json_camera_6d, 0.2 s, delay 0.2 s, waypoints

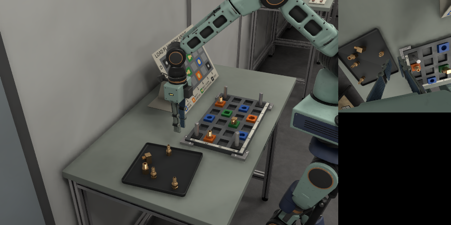R 39 44 1365, 6 85 53, 49 -49 72, 24. Base. Camera 871, -4 -85 -53
{"arm": {"position": [0.039, 0.044, 1.365], "rotation": [-0.870, -0.220, 0.442, 0.491, -0.486, 0.723], "gripper": 0.024}, "base": [0.000, 0.000, 0.000]}

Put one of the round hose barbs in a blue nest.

{"arm": {"position": [-0.005, 0.091, 1.351], "rotation": [-0.866, -0.228, 0.445, 0.498, -0.478, 0.724], "gripper": 0.024}, "base": [0.000, 0.000, 0.000]}
